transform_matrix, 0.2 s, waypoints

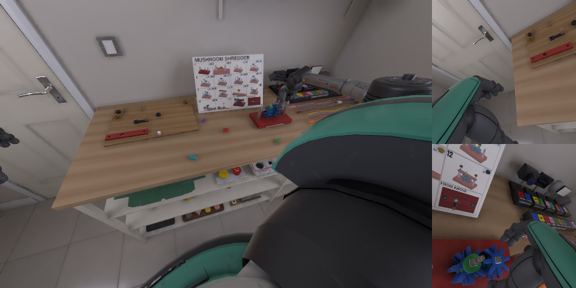R 416 -748 99, 0 1 -100, 57 -82 -1, 67, tips 15 6 124, 24 88 125, 6 89 125, -10 40 65, -22 39 59. L 486 189 279, 0 0 -100, -100 0 0, 96, tips 15 12 123, 21 -106 124, 4 -106 125, -13 -107 122, -28 -104 102. Base. Head -37 46. Camera 79 -49 527, 53 -42 -74, -60 -80 2
right matrix: 0.818 0.575 0.003 0.416 0.575 -0.818 0.010 -0.748 0.008 -0.006 -1.000 0.099; gripper: 0.067; thumb: 0.015 0.006 0.124; index: 0.024 0.088 0.125; middle: 0.006 0.089 0.125; ring: -0.010 0.040 0.065; little: -0.022 0.039 0.059
left matrix: 0.000 -1.000 0.000 0.486 -1.000 0.000 0.000 0.189 0.000 0.000 -1.000 0.279; gripper: 0.096; thumb: 0.015 0.012 0.123; index: 0.021 -0.106 0.124; middle: 0.004 -0.106 0.125; ring: -0.013 -0.107 0.122; little: -0.028 -0.104 0.102
base: 0.000 0.000 0.000
head: -0.647 0.802

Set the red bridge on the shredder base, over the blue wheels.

right matrix: 0.818 0.575 0.004 0.416 0.575 -0.818 0.010 -0.748 0.009 -0.006 -1.000 0.102; gripper: 0.063; thumb: 0.015 0.007 0.124; index: 0.024 0.086 0.126; middle: 0.006 0.086 0.125; little: -0.021 0.039 0.059
head: -0.649 0.800
